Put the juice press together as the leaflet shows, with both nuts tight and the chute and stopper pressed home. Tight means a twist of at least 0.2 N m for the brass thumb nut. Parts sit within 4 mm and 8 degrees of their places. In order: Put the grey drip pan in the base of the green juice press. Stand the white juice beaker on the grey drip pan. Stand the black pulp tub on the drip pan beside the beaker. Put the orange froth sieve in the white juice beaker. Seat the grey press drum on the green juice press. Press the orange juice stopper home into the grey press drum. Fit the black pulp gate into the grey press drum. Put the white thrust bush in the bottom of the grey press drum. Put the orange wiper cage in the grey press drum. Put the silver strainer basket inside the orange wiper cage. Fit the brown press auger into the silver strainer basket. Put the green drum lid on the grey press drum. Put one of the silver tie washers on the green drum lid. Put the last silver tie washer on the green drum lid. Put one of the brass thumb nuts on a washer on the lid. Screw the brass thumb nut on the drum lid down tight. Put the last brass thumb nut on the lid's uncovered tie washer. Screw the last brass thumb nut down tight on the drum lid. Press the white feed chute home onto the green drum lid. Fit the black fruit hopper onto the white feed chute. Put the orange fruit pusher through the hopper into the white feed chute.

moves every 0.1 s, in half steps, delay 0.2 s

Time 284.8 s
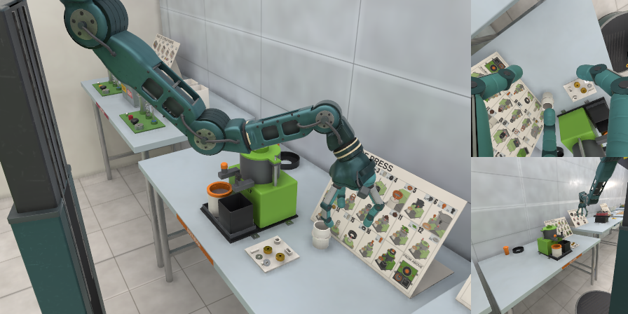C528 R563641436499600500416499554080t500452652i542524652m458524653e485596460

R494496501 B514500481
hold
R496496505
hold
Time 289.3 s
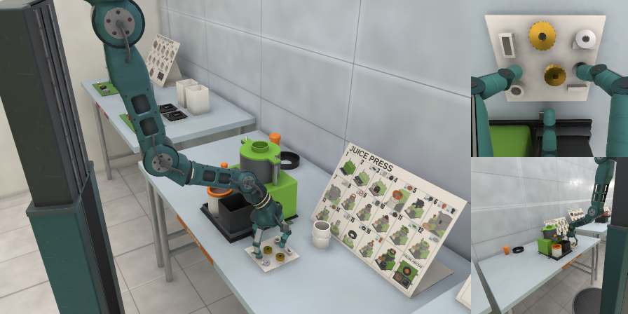C528 R517710499499600499400499498080t500452652i541524652m458524653e446619479

R501504481i501501501
R499504478
R498504476i503502502
R497504483
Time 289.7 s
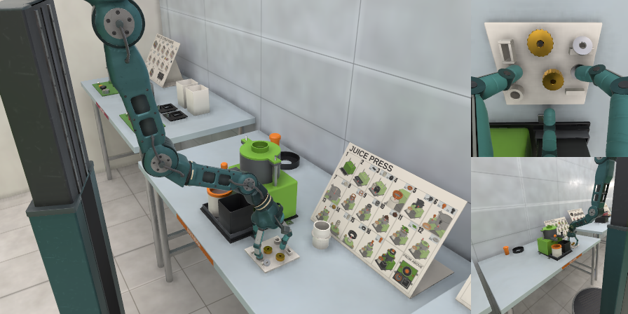C528 R517710496499600499400499498078t500452652i539523652m458524653e445619478

R498504492i505503502
R498494497
R498484497i506503502
R499486498i502501500
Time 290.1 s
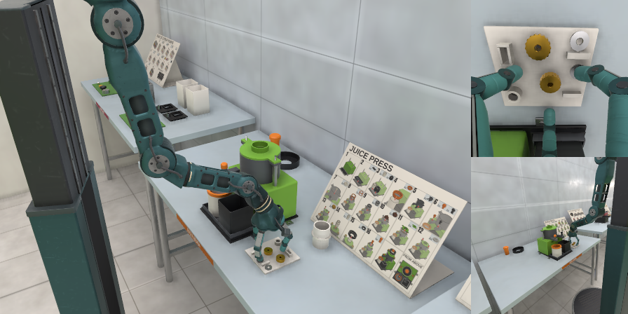C528 R517709494499600499400499498080t500452652i542524653m458524653e445620478

Ri499499499
hold
hold
R503488501500504500500t500503500i498499499m503499500
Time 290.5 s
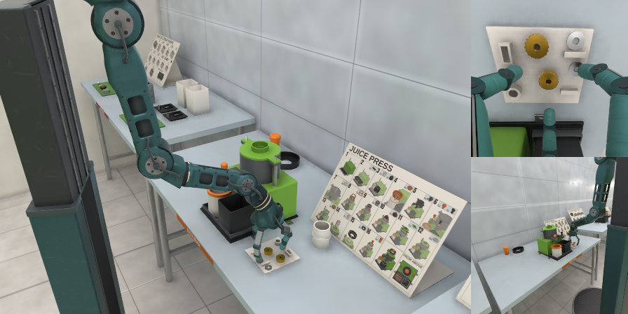C528 R517707494499600500400499498081t500452652i543525653m458524653e443620477

R506478499500510500500t500508495i493496496m507496494
R512472498500524500500t500512489i490494489m510494488
R519470496500540500500t500512487i490494488m510494486
R523478496500554500500t500511489i490494488m510494489
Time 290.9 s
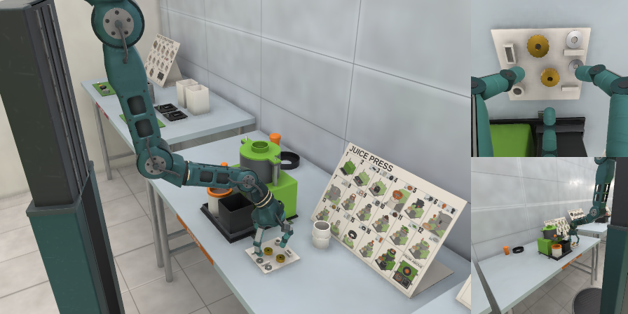C528 R518703494499600500400499508065t500460648i536521649m465520647e443620477

R525490495500562500500t500509494i490494493m510494494
R521498493498566501500t500505497i491495496m509495497
R516500491498568501500i493496498m505497499
R506500490500566500500t500502500m503498500
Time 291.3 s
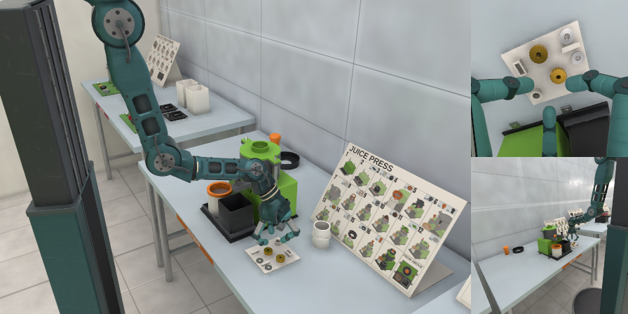C528 R523700492499600500413499550038t500472637i524514637m477513637e450618480

R496498489499566498500t500505500i498499500
R486500487500566500500t500502498i494497497m506496497
R478502485500566500500t500502500i500500501m501500500
R472504483498566501500t500502499i497498498m504498498
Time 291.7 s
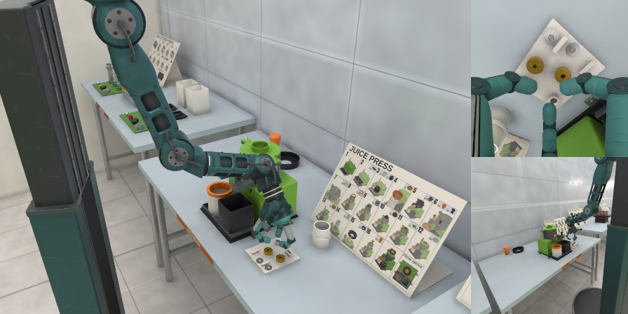C528 R522700490500600501448499586030t500476636i519511636m481511636e456617483

R465506483499564503500t500506498i494496497m506496497
R462508485500560500500t500501501i502501501m498501501
R463510487500554500500
R474512490501540502500t500498502
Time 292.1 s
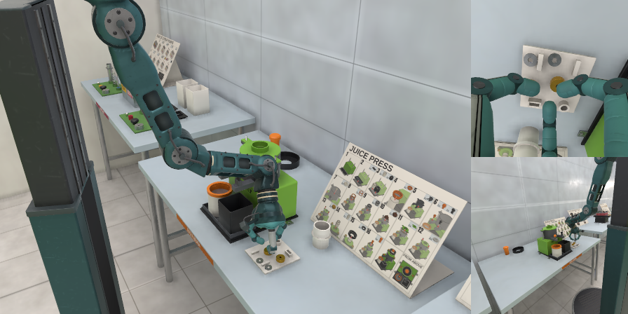C528 R515702486500600501494499600020t500479635i515508634m485508634e457617483

R484512493499522503500
R494508497498510501500
R498502501500502500500
hold
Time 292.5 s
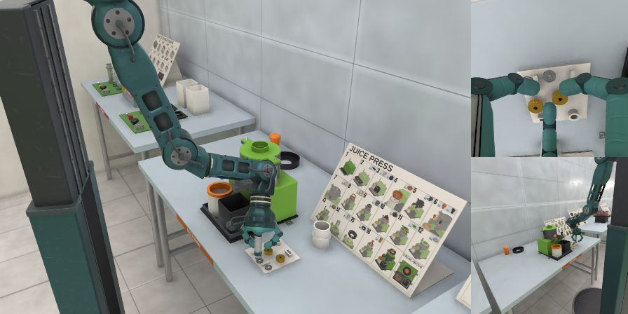C528 R511704484500600500515500599029t500477637i520511637m481511636e458616483

hold
R498494497500494500500t500498500i502501500m498501500
R498490492500486500500t500492500i507504500m493504500
R497490486500470500500t500488503i511507505m488507505
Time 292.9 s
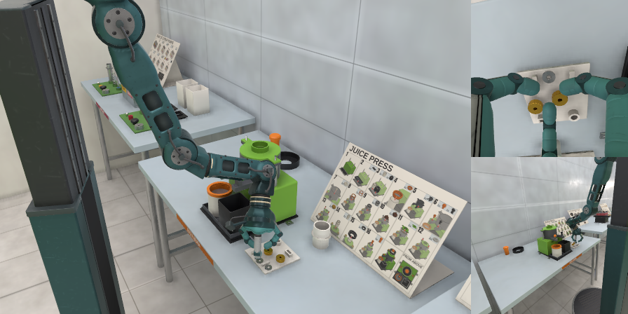C528 R511703485500600500513499599030t500477637i520512637m480511636e457617483

R496490481500456500500t500486510i515508513m488507511
R495492475500446500500t500483515i515509514m488507513
R493496472500440500500t500486512i512507510m490506510
R492498473499438498500m492505506
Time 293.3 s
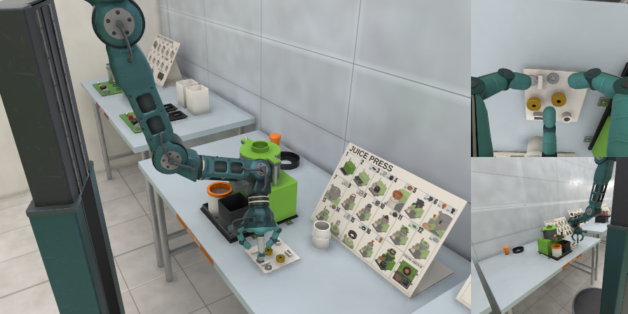C528 R510701481499600501482499598063t500461646i535520648m466519646e449619479

R492500473499438498500m495503503
R491504475499444498500
R494508481499454498500
R495512487500470500500
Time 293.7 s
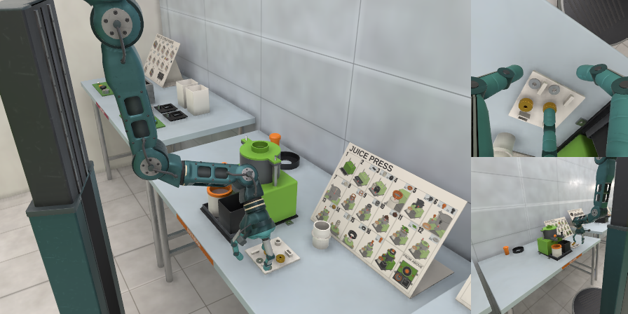C528 R509701475500600500441500581080t500452653i542524652m458524652e438620476

R496512493500484500500
R499508498
hold
R500500500500500500500
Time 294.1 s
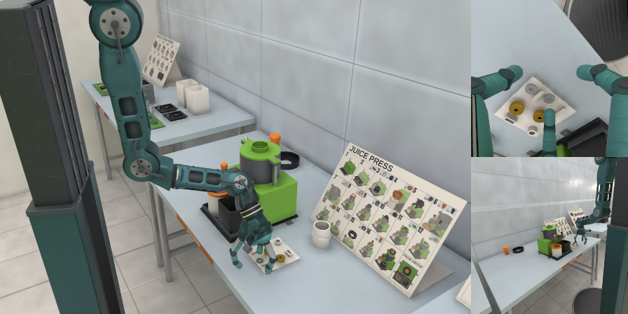C528 R508704473500600500429500571080t500452652i542524652m458524652e436620475

R500500500
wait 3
R503492510500504500500
R508486523500512500500
R514490545500524500500
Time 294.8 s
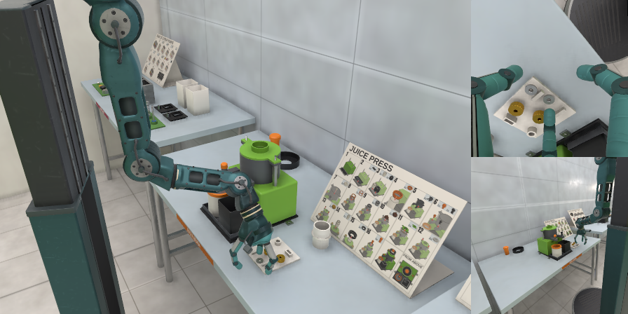C528 R508704473499600500430500571080t500452652i542524652m458524652e436620475

R516498565500534500500
R514506558500530500500
R509512541500520500500
R504510519500510500500
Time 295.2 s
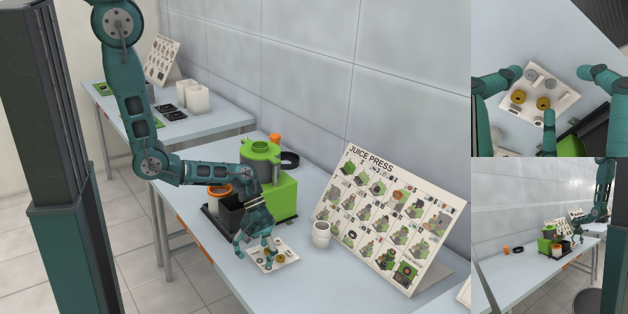C528 R511702484500600500444500583080t500452652i542524652m458524652e444620479

hold
R500500500
hold
R500502500
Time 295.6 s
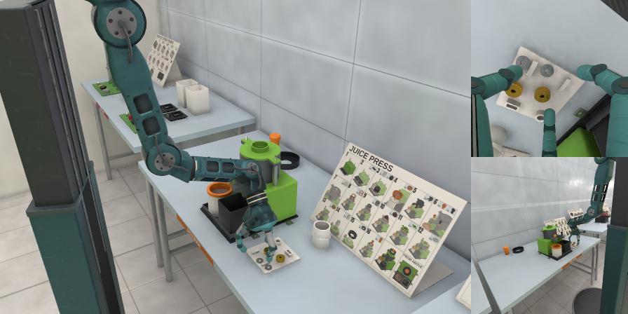C528 R512704487500600499450501587080t500452652i542524652m458524652e447619480

R498514501501500502500
R497528499
R497530499
R500522500
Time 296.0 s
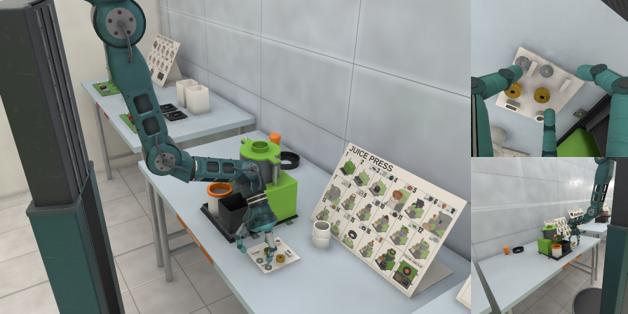C528 R511706488500600500450500587080t500452652i542524652m458524652e448619481

R500512500
R500506500
Rt500499500
R501504502
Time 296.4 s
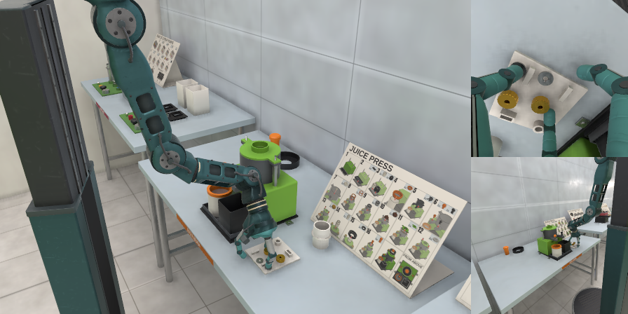C528 R511710487500600500450500587080t500453652i542524652m458524652e450618481

R506504503
R515504506503500501500
R517502506t500499501
R516502507
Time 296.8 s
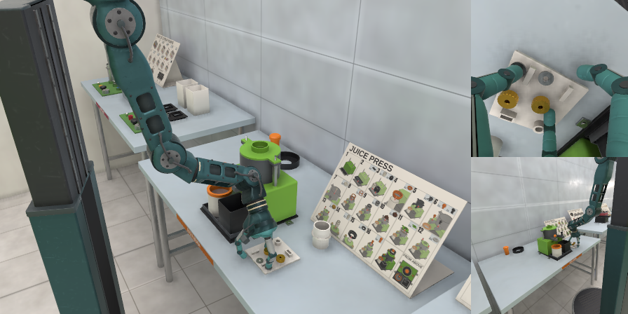C528 R512710488500600499450501587080t500452652i542524652m458524652e452618482

R510504506
R505502502
R500492500
R500484500
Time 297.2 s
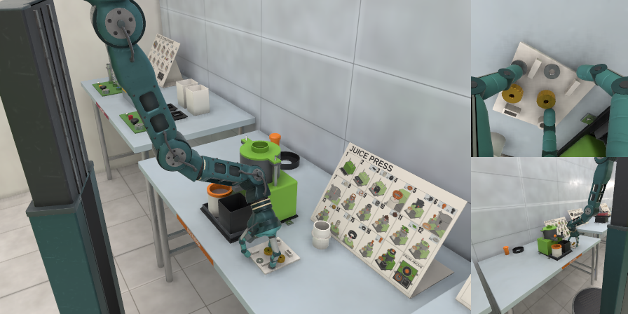C528 R515710489500600500450500587080t500452653i542524652m458524652e454617483

R500486500
hold
R500498500
hold
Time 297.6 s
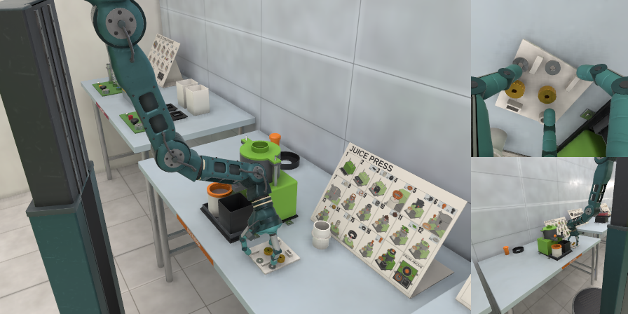C528 R515707489500600501450499587081t500451653i542524652m458524652e452618482

hold
R500500500
R501494497500498500500t500506498i495497498m505497498
R504486491500492500500t500511492i490494491m510494491
R511482475500482500500t500512488i490494489m510494489
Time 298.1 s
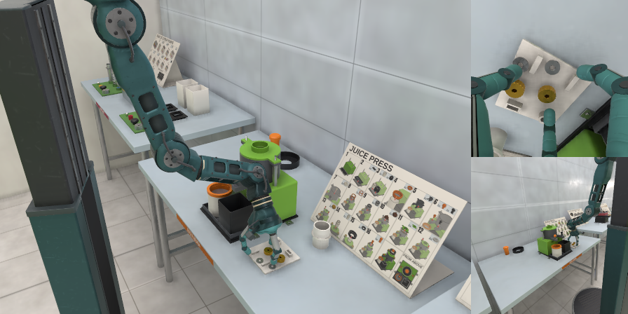C528 R515707489500600501450499587081t500451653i542524652m458524652e452618482

R519482457500468500500t500512486i489494487m511494487
R521488452500464500500t500511491i490494492m509495492
R517500461500470500500t500508495i490495495m509495495
R511506478499482498500i493496498m507496498
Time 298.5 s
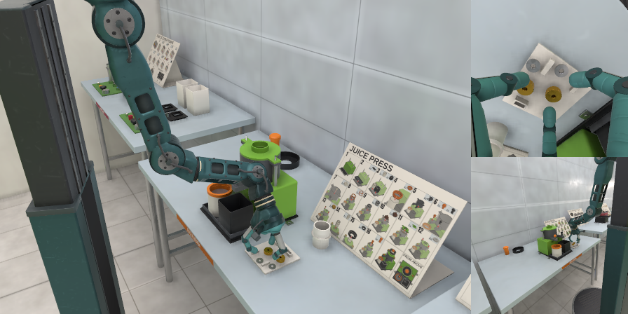C528 R518703482499600501436499576050t500467639i529517639m471517640e449619478

R504504491499492498500t500502499m505497499
Rt500503500
Rt500497502
Rt500502498i494496497m506497497
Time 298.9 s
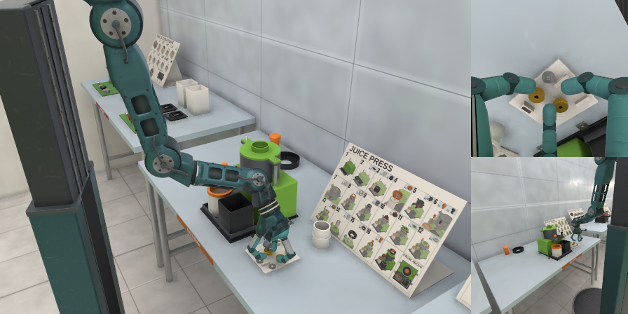C528 R520704478500600500427499568034t500473636i521512636m479512636e448619478

R501504502t500501499i499500500m501500500
R501512502t500506497i496498498m504497498
R501524502t500502501i502501502m498501502
R503538501t500502501m498501501
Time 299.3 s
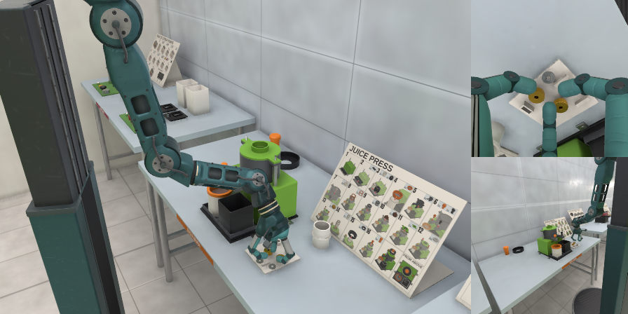C528 R520705478500600500427499568028t500474636i518510635m482510635e449619478

R503540501
R500532500
R500522500
R500512500
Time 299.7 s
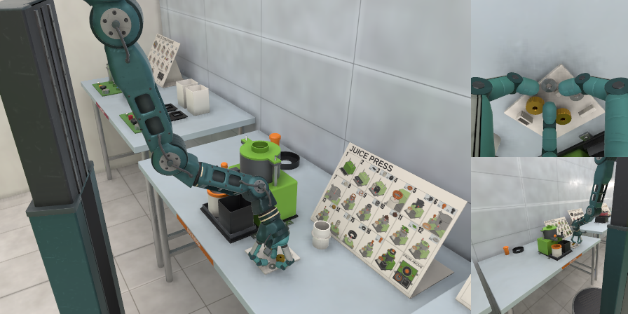C528 R520712478499600500427499568028t500477636i519511637m481511636e454618479

R500506500
hold
Ri501501500
hold
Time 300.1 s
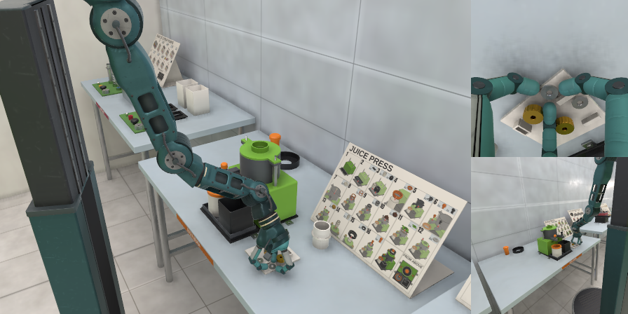C528 R520715478500600500427500568028t500477636i519511636m481511636e456617479

hold
Rt500505500i496498500m504498500
hold
Rt500505500
Rt500499500i496498501m504498501
Ri496498501m504498501
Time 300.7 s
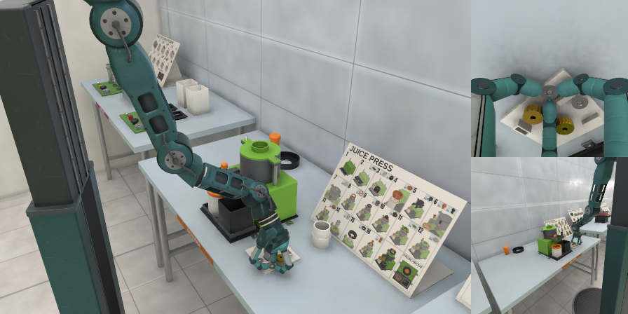C528 R520715478500600500427500568021t500481637i516509636m484509636e456617479

Ri496498500
Ri496498500m504497500
Rt500502499i499499499m501499499
Rt500504498i497498497m504498497
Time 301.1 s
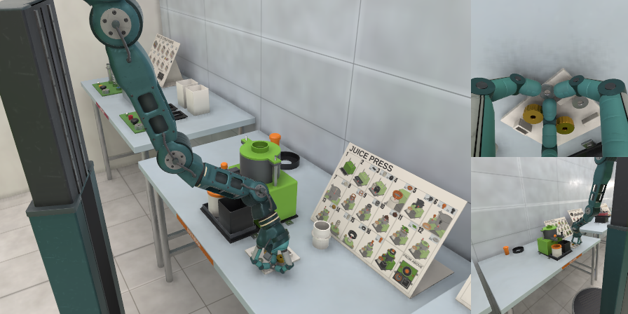C528 R520714478500600500427500568017t500479637i513507637m487507637e456617479

Ri496498497
hold
hold
R497500499
R499496498
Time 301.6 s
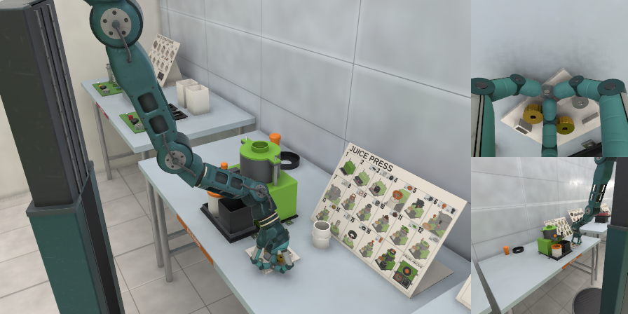C528 R520714478500600500427500568017t500480636i513507636m487507636e456617479

R500486500
R501474502
R499458507
R500442516500498500500
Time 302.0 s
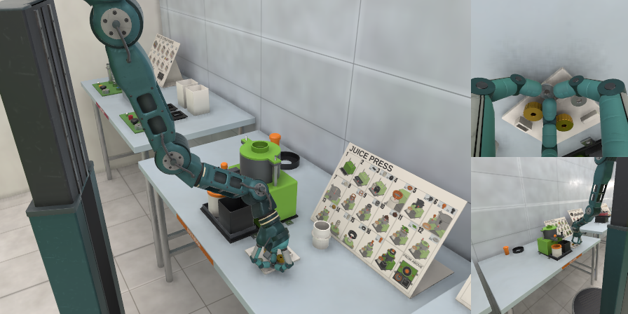C528 R520712478500600500427500569017t500480636i513507636m487507636e453618479

R498426533500494500500
R496412550498492501500
R495406560500490500500
R493404566500490500500
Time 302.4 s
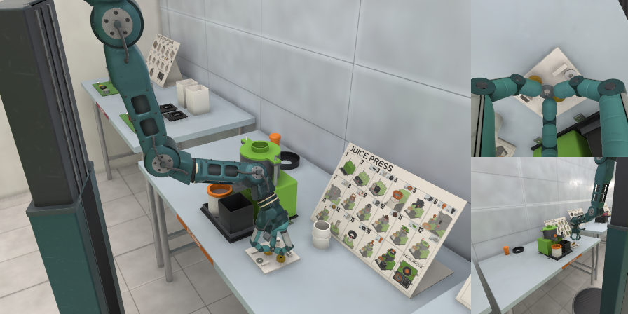C528 R520696485500600500425500566016t500480636i513507636m487507636e446619478

R493402568501490502500
R493402568501490502500
R494402570501490502500
R493404573501490502500
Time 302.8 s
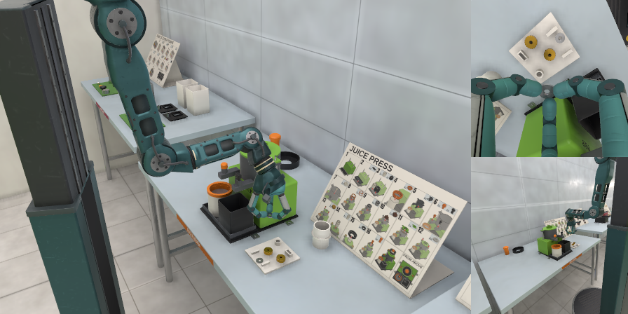C528 R518675499501600500420501560016t500480636i512507636m487507636e445619480

R491410578501488502500
R490416584499488503500
R489426591499488503500
R490438600501486502500
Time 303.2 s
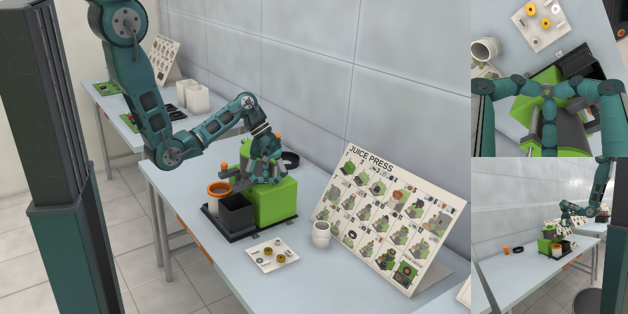C528 R516655516500600500415500553016t500480636i512507636m487507636e451618487

R487454608500486500500
R483468613500488500500
R480482615501488502500
R477492614501486502500
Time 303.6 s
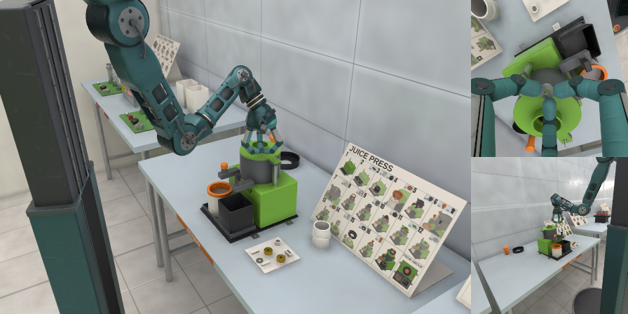C528 R513644539500600499410501544016t500480636i512507636m487507636e457613501

R471498615500486500500
R469502612502488499500
R469514596503490501500
R473522575503492501500
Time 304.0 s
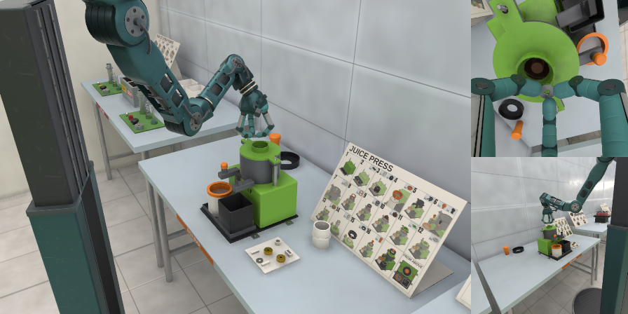C528 R507644564500600499406501535016t500480636i512507636m487507636e458605516

R482524545
R492520518
R497512504
R500504500
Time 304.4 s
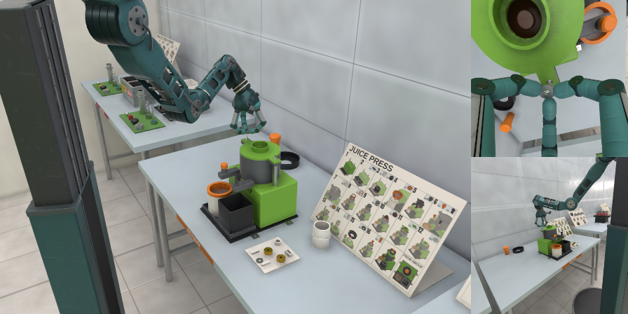C528 R502649575500600499405500532016t500480636i512507636m487507636e457602522

hold
hold
R498502501
R494504501
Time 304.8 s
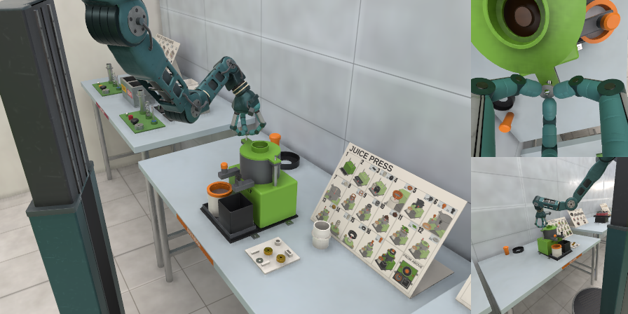C528 R502649575500600500405500532016t500480636i512507636m487507636e457602522

R496504500
R499506498
R500508500
R500508500
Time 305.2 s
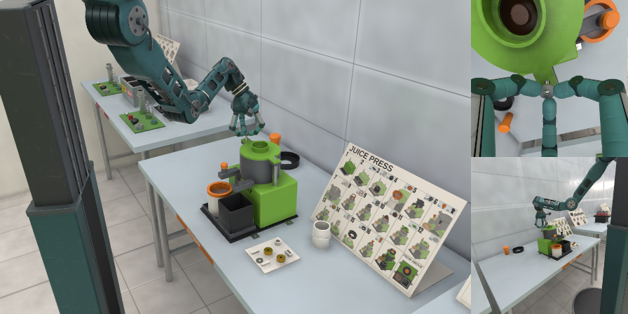C528 R502650575500600500405500532016t500480636i512507636m487507636e457602522

R500506500
R500506500
R500504500i496499497m505499497
Ri496499497m505499497
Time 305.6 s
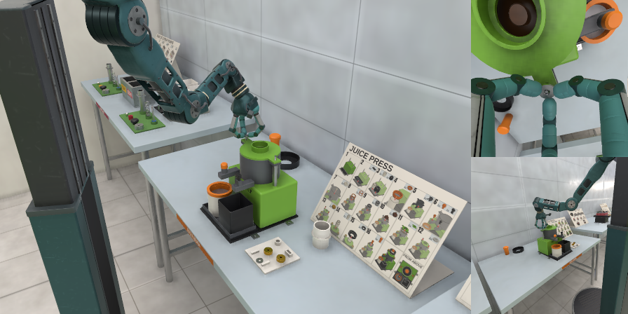C528 R501652575500600500405500532016t500480636i512507636m487507636e457602522

Ri496499497m505499497
Ri496499497m505499497
Ri495499497m505499497
R500506500i495499498m505499497
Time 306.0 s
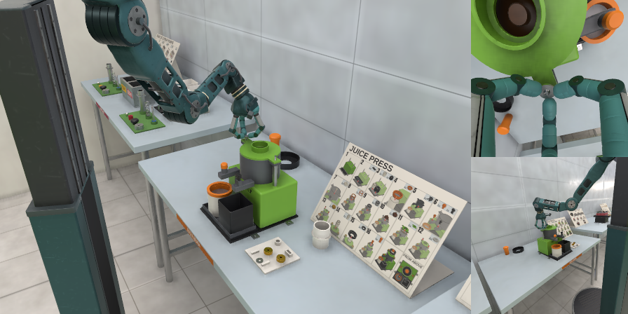C528 R501652575500600500405500532016t500480636i513507636m487507636e457602522

R500512500i496499498m505499497
R500512500i496499498m505499497
R500508500i495499497m505499497
Ri495499497m505499497
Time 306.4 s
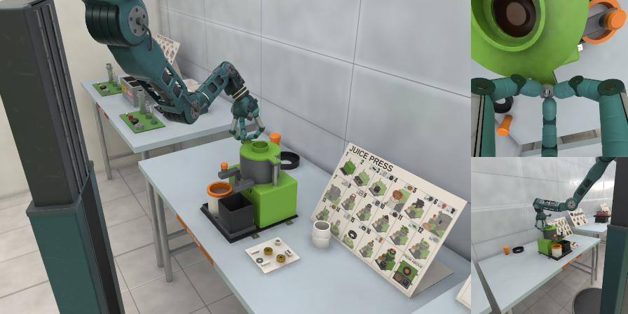C528 R501654575500600500405500532016t500480636i512507636m487507636e456602522

Ri495499497m505499497
R500500500i495499497m505499497
Ri495499497m505499497
Rt500502499i497499498m504499498
Rt500501499i499500499m501500499
Rt500499500i501500500m499500500
Rt500498500i501501500m499501500
Rt500497500i502501500m498501500
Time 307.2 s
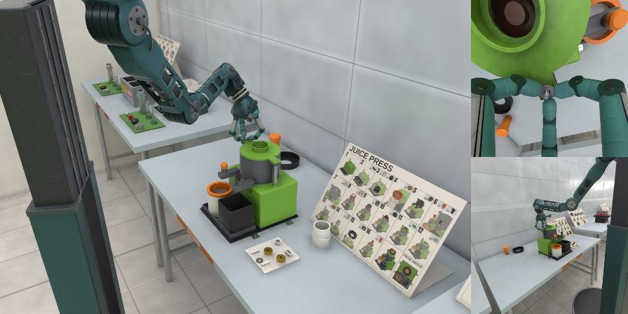C528 R501654575500600500405500532016t500480636i513507636m487507636e456603522

Rt500496500i506504500m494504500
Rt500499500
hold
hold
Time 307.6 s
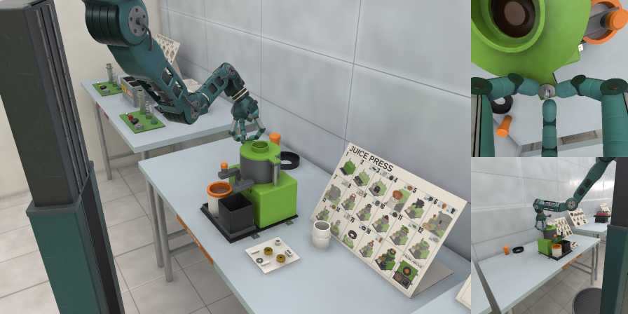C528 R501654575500600500405500532026t500477636i517510636m483510636e456603522

hold
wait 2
R500490500t500495500i505503500m495503500
R499476498t500490501i510506502m490506502
R501454497t500487506i514508509m486508509
